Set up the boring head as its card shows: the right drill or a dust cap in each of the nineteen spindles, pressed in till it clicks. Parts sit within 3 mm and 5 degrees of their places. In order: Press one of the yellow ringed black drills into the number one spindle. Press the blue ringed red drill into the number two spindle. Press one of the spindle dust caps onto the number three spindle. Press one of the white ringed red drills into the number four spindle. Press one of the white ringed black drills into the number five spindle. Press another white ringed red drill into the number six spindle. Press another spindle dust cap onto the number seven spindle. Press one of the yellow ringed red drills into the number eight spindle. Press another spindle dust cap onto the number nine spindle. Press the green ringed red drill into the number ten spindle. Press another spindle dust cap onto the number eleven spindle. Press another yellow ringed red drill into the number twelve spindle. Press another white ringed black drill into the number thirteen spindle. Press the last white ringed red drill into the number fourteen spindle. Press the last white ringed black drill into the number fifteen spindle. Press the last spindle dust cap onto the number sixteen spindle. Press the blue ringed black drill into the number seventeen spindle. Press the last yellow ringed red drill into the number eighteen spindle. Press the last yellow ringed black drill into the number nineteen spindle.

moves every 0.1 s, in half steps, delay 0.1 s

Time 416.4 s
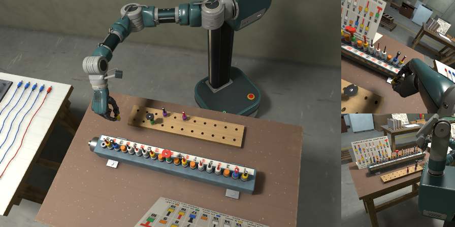C561 R412734374524597493469501405006t515531624i516559625m506545563r490542556l478541551e436701479

R439500418
R459502408500502503500
R477510419
R488514441
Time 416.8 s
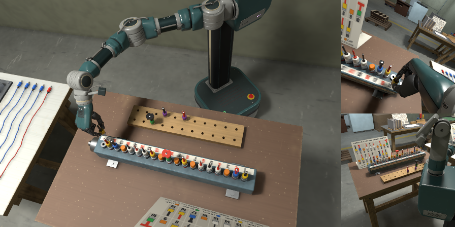C561 R399735357523597491464500407006t515531624i516559625m506545563r490542556l478541551e437701458

R496508469
hold
hold
hold
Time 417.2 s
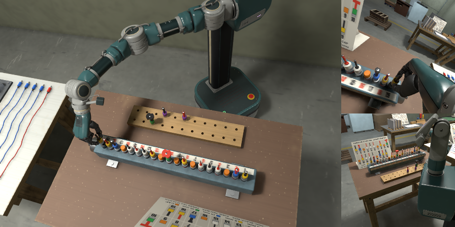C561 R398737351522597491464500407006t515531624i516559625m506545563r490542556l478541551e440701447

hold
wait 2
R505498503
hold
hold
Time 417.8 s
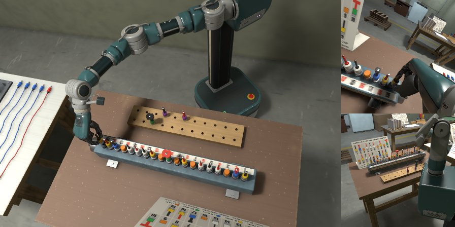C561 R398737351522597491464500407006t515531624i516559625m506545563r490542556l478541551e440701447

hold
R501500502502500499500
R501502502502500496500
R502504499
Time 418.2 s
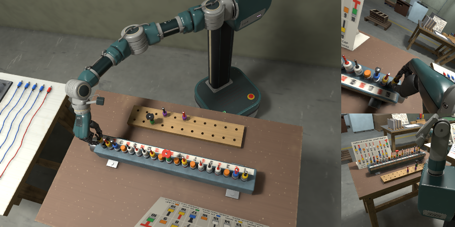C561 R398737351523597492464501407006t515531624i516559625m506545563r490542556l478541551e440701447

R502504499502500496500
R501504502
R503508503
R503508503
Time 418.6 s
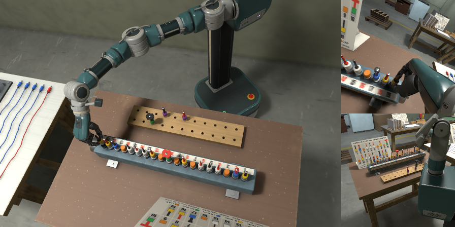C561 R398738351526596493464503407006t515531624i516559625m506545563r490542556l478541551e441701444

R504508502
R504510502
R503510503t504527489i505475489r499501500
R503510503
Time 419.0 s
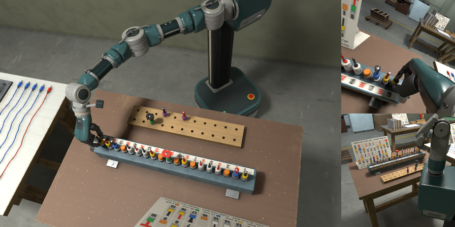C561 R398741351525596493464502407006t515531624i516559625m506545563r490542556l478541551e441702444

R503510503
R503508503
R503510503
R504516502
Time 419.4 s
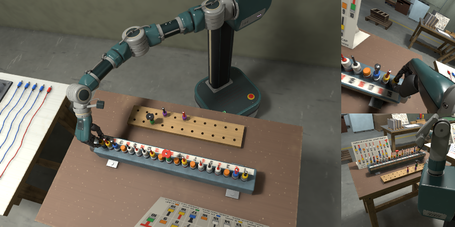C561 R398742351526596492464502407006t515532624i516560625m506545563r490543556l478541551e441702445

R504520502
R503522500
R502500499500500500500t503525490i505473487
R503500500503500500500
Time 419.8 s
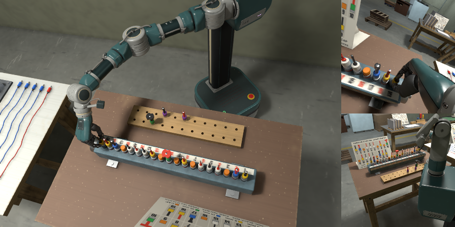C561 R398743351526596491464501407006t515532623i516560625m506545563r490543556l478541551e441702444

hold
hold
hold
hold
R507496502
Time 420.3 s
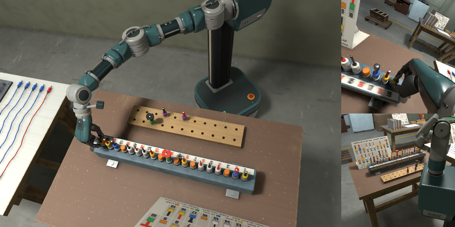C561 R397743351526596492464502407006t516531624i517559625m506545563r490543556l478541551e441702444

R507490502
R507490502
hold
hold
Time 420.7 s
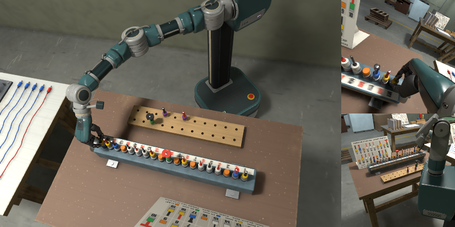C561 R398743351526596493464503407007t515531624i517559625m506545563r490543556l478541551e441702445

R505492503t502514496i502486495
Rt501500500i500499500
Rt500499500i500501500
Rt500499500i500501500
R504496502t500498499i500501499
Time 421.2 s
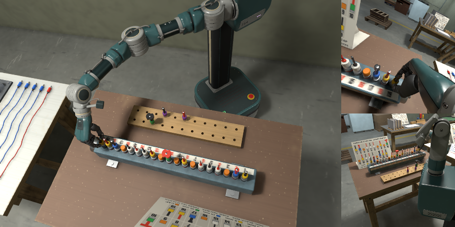C561 R398742351526596492464502407009t515529624i516561626m506545563r490543556l478541551e441702445

R501494502t500498500i500502500
R503474503t500492500i499509500m500498503r500498503l500500502
R503448503t500488500i499514500m500499503r500499503l500499503
R503422503t500484501i499518500m500498508r500498507l501498506
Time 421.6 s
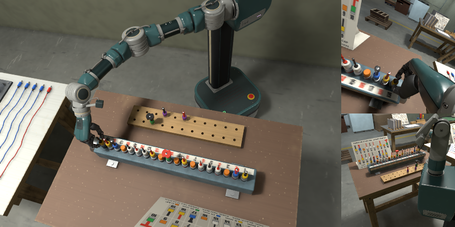C561 R398739351526596492464502407014t515526624i516565625m506545564r490543557l478541551e441701444

R507408508t500484501i499518500m500499507
R514414531t500489500m500500506r500500503l500500503
R522428558m500501503r500500502l500500502e483498544
R524446582m500501502r500500502
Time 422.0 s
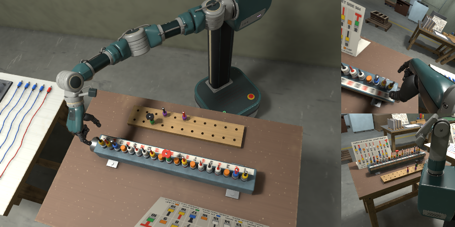C561 R399722353526596492464502407043t515507625i515587626m506543572r490541563l478540557e442699443

R529464594
R532478600l501500501
R532484597r500499501
R527490580
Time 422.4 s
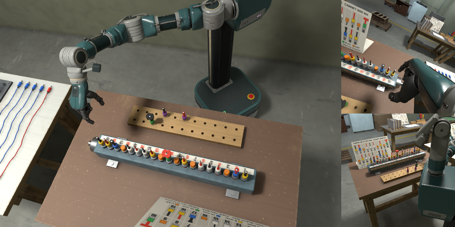C561 R404713375525597492463502407046t515505624i515588625m506544574r490541565l479539559e436701469

R522492558
R515496529
hold
hold
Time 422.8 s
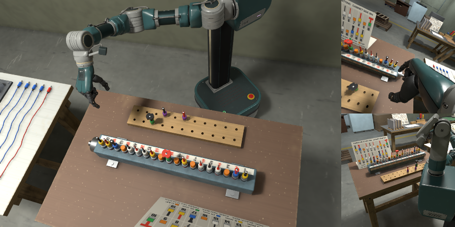C561 R408711385525596492464502407046t515505624i515588625m506544574r490540566l479539559e436703477

R502500499
hold
hold
hold
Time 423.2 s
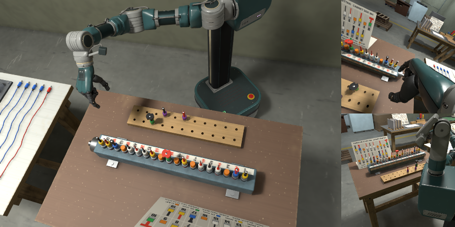C561 R408711385526596492464502407046t515505624i515588625m506544574r490540566l479539559e436703477

hold
hold
hold
hold
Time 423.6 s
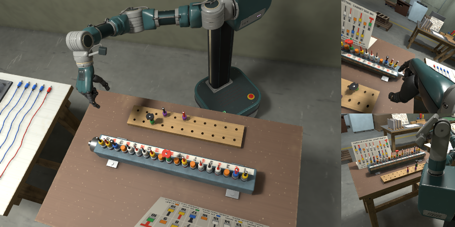C561 R408711385526596492464502407046t515505624i515588625m506544574r490540566l479539559e436703477

hold
hold
hold
hold
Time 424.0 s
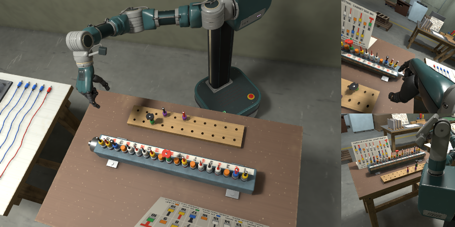C561 R408711385526596492464502407046t515505624i515588625m506544574r490540566l479539559e436703477

done
